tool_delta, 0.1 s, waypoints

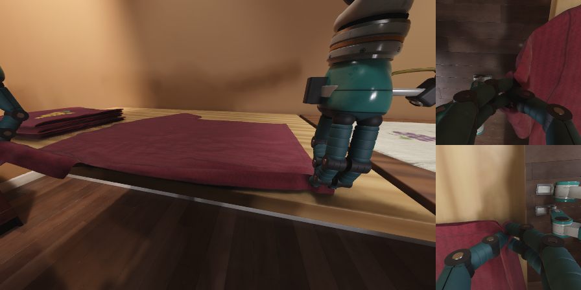R 156 122 181, -1 100 -4, -26 -4 -96, 0, tips 0 -8 145, 12 4 147, -12 6 147. L -358 83 211, -2 100 -3, 26 3 97, 0, tips 0 8 145, 12 -2 146, -12 -5 146. Base. Head 15 22. Camera 151, 0 37 93, 100 0 0

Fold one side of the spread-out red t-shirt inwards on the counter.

R500500500500500500501t500526484i500479488m500478488 L500523477502499500500t500473484i500521488m500520489 B500500500 E503498
